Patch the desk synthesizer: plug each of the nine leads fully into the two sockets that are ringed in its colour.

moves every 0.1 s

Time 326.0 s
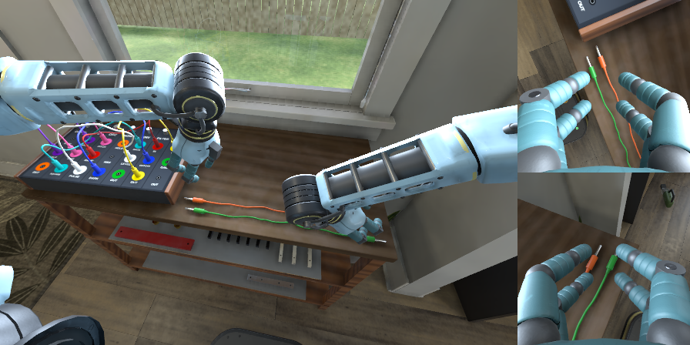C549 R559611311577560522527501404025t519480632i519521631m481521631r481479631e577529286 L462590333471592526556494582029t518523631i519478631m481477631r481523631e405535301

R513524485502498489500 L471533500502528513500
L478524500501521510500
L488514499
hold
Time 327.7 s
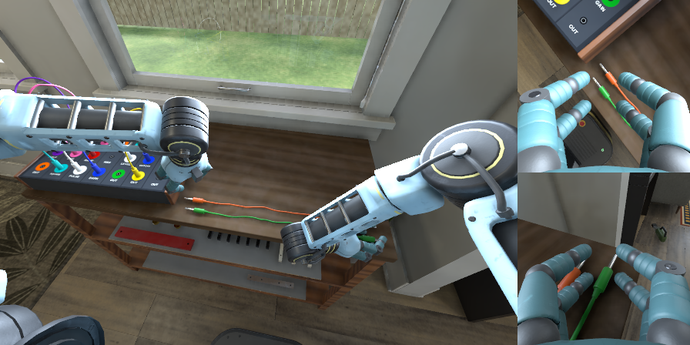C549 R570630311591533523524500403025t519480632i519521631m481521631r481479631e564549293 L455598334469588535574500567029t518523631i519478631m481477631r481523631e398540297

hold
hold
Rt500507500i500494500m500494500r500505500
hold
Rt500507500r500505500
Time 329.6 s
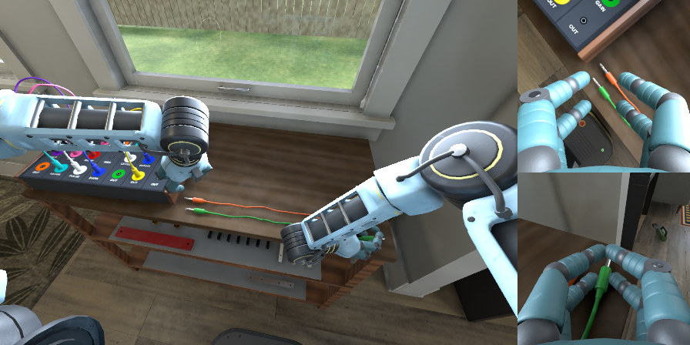C548 R570630311591534523525500403000t519496631i519508631m481513632r481486631e564549293 L455598334469588535574500567029t518523631i519478631m481477631r481523631e398540298

R501494499t500503499i500496498
R501489499
hold
R500493499t500502499
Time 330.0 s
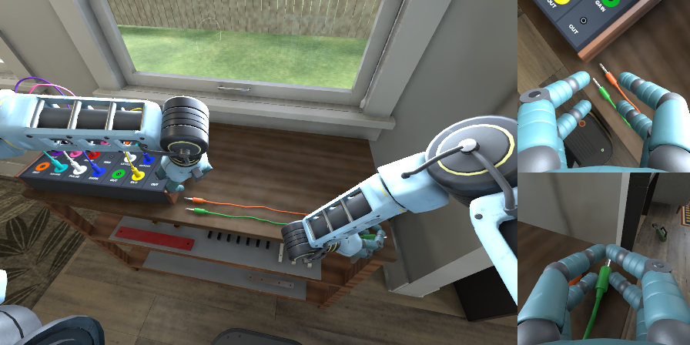C548 R570627311591534523525500403000t519496631i519509631m481513632r481486631e565547293 L455598334469588535574500567029t518523631i519478631m481477631r481523631e398540298

hold
hold
hold
Rt500491500i500510500m500495499r500506499
Rt500484500i500512500m500492498r500509499
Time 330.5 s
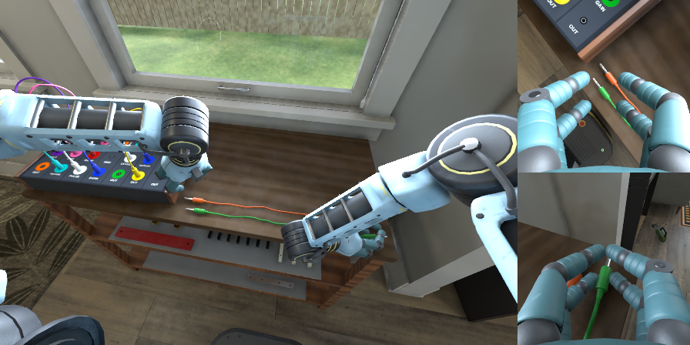C548 R570627311591534523525500403004t519492631i519512630m481514632r481486632e565547293 L455598334469588534574500567029t518523631i519478631m481477631r481523631e398540297

Rm500488497r500512499
Ri500505500m500485495r500513498
Rm500482494r500515496
Rm500480492r500518493
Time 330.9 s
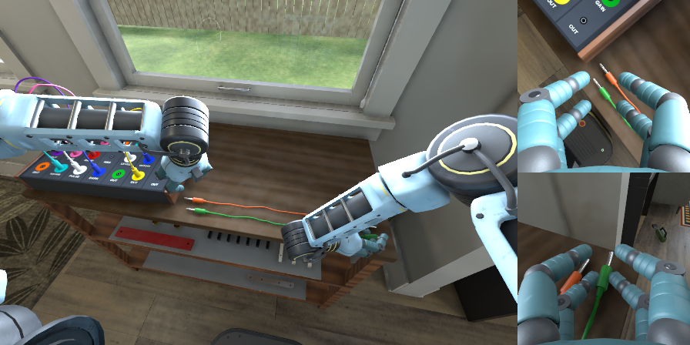C548 R570627311591534523525500403023t519480631i519519631m481513633r481487634e565547293 L455598334469588534574500567029t518523631i519478631m481477631r481523631e398540297

Rm500479490
hold
hold
R501495499498500505500 L503504496504500503500
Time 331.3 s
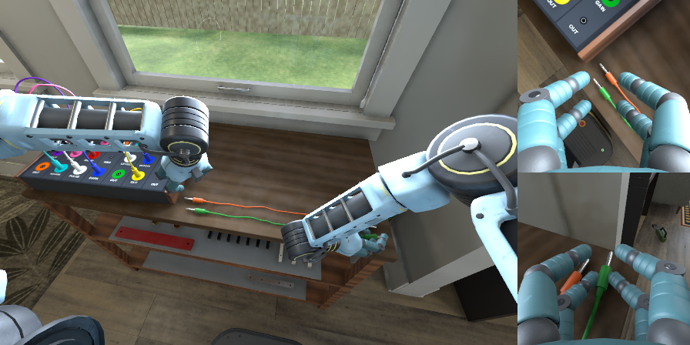C548 R570627311591534523525500403023t519480631i519519631m481512633r481487634e565547293 L455598334468588535574500567029t518523631i519478631m481477631r481523631e398540297

R501491499497500511500 L505511493508500506500
R501483500495500520500 L510522488513500512500
R500478500493500526500 L514530484518500517500e548502531
R500474500492500530500 L518536481521500520500e568502537
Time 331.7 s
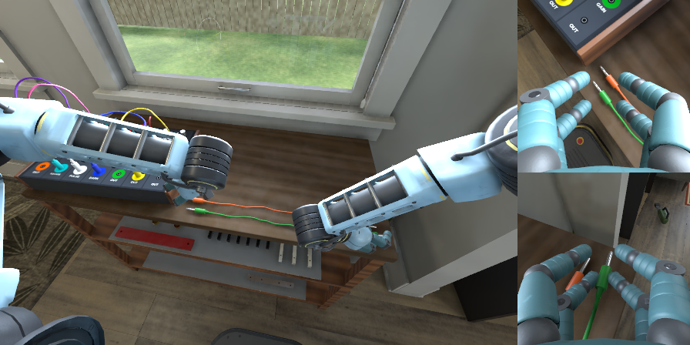C549 R570622311582554520525499403023t519480631i519519631m481512633r481487634e574538290 L458605331457577547574501567029t518523631i519478631m481477631r481523631e406541303

R500473500492500531500 L518536481522500520500e582500534
R499477500494500527500 L515530484519500517500e578500525
R499482500496500521500 L510522487515501512500e563499515
R499489500498500513500e527497482 L505512492509501507500e540499507
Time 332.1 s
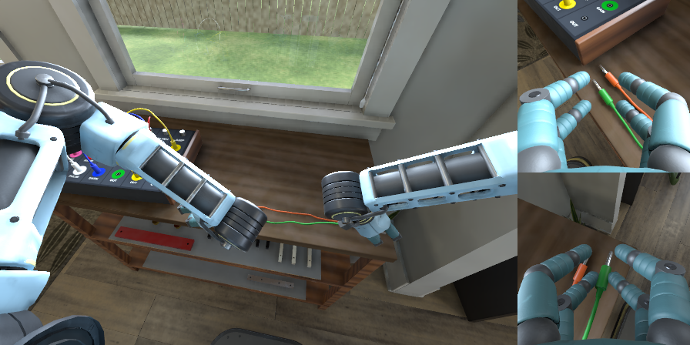C548 R569616312562577516525500403023t519480631i519519631m481512633r481487634e590529280 L461614326445557561574500567029t518523631i519478631m481477631r481523631e429541312

L502506496
hold
hold
R500499499
hold
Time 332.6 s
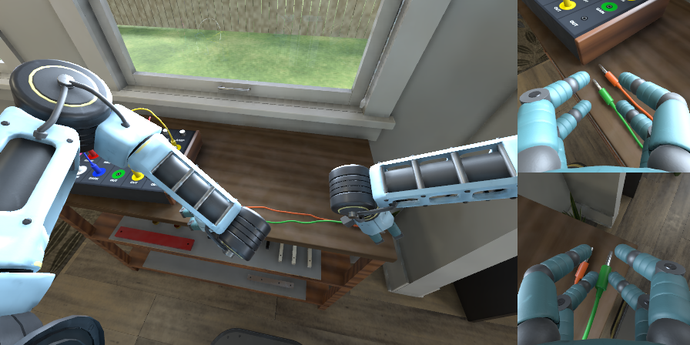C548 R569615312560579516525500403023t519480631i519519631m481512633r481487634e594529277 L462615326444555562574500567029t518523631i519478631m481477631r481523631e435541313

L498503502502500502500e508500500
L494510507506500505500e519501501
L490520513510500509500e530509502
L488530517513500512500
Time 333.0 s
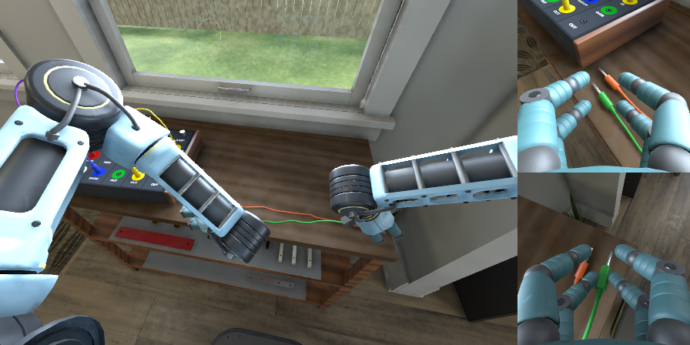C548 R569615312560579516525500403023t519480631i519519631m481512633r481487634e594529277 L460618328441549565574500567029t518523631i519478631m481477631r481523631e439541314

L488534516513500511500
L492532511509500508500
R499499499 L495524505
hold
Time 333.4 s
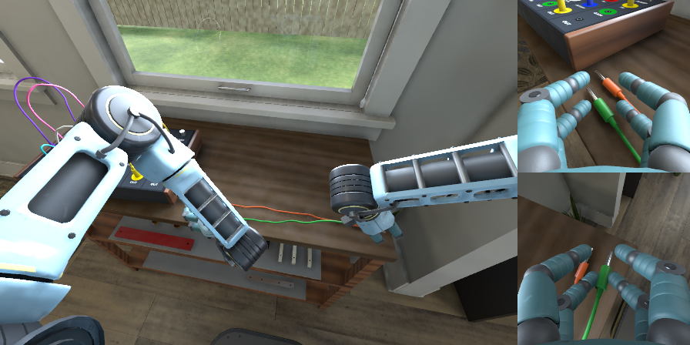C549 R569615312560579516525500403023t519480631i519519631m481512633r481487634e594529277 L457628333437535569574500567029t518523631i519478631m481477631r481523631e448550314

hold
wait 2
L500500499
Lt500496500i500505500m500505500r500495500
hold
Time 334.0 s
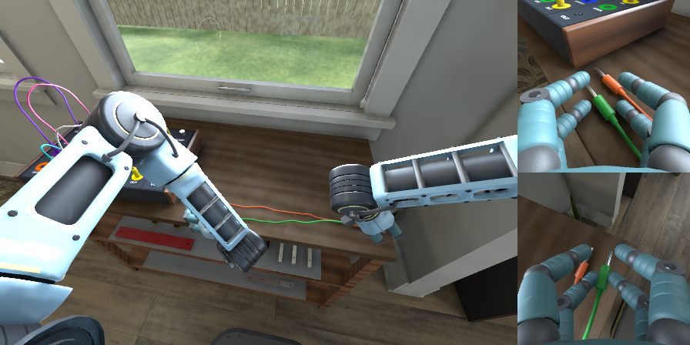C548 R569615312560579516525500403023t519480631i519519631m481512633r481487634e594529277 L457629333437534570574500567028t518522631i519478631m481478631r481522631e448551314

Lt500496500i500505500r500495500
Lt500496500i500505500m500505500r500495500
Lt500496500i500505500m500505500r500495500
Lt500496500i500505500r500495500
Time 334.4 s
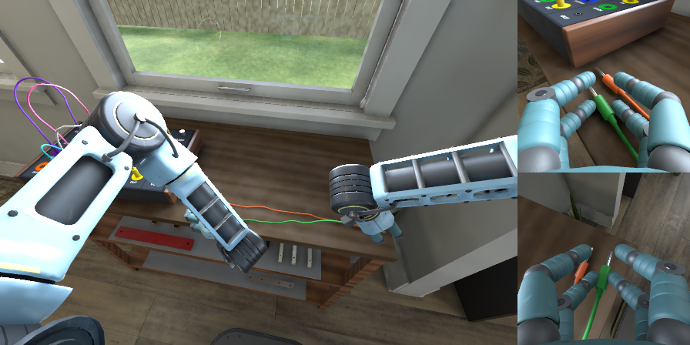C548 R569615312560579516525500403023t519480631i519519631m481512633r481487634e594529277 L457629333437534570574500567016t518517631i519484631m481484631r481516631e448551314

Lt500496500i500505500m500505500r500495500
Lt500496501i500505500m500499500r500500499
Lt500496501i500505500m500499500r500501500
Lt500495500i500505500
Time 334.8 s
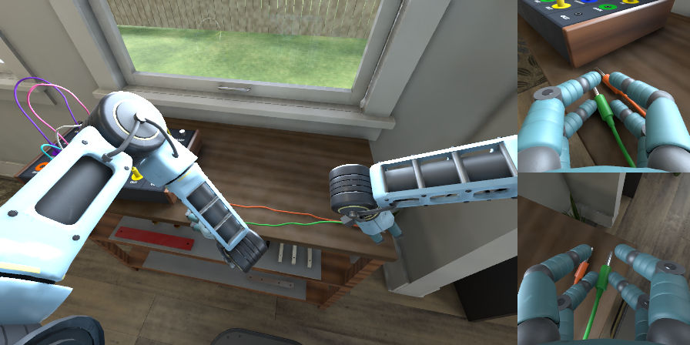C548 R569615312560579516525500403023t519480631i519519631m481512633r481487634e594529277 L457629333437534569574500567006t518512631i519490631m481484632r481515631e448551314

Lt500494500i500505500
Lt500494500i500505500
Lt500499499i500502499m500503499r500497499
Lt500490495i500516492m500519493r500482493
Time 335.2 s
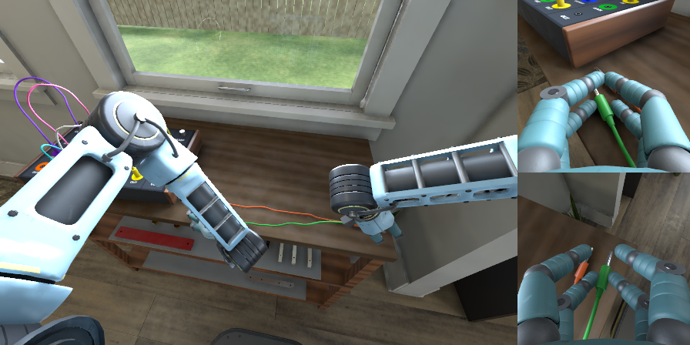C548 R569615312560579516525500403023t519480631i519519631m481512633r481487634e594529277 L457629333437534569574500567000t518507632i519493632m481484631r481516631e448551314

Lt500494497i500510496m500512497r500488497
Lt500491496i500514493m500516494r500485494
Lt500497499i500505498m500505498r500495498
Lt500498499i500504498r500495498
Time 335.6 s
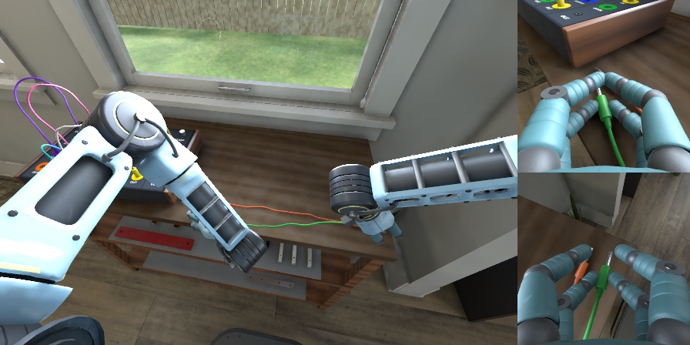C548 R569615312560579516525500403023t519480631i519519631m481512633r481487634e594529277 L457629333437534569574500567000t518507631i519495631m481487631r481513631e448551314

hold
Li500504498m500506498
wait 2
L499499499
L499494499i500504498
L499489499
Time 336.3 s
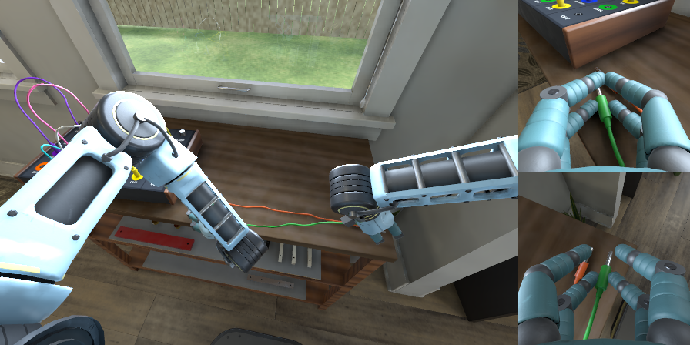C548 R569615312560579516525500403023t519480631i519519631m481512633r481487634e594529277 L457629333437534569574500567000t518507631i519494631m481486631r481513631e448551314

L500489499t500498499
hold
hold
hold
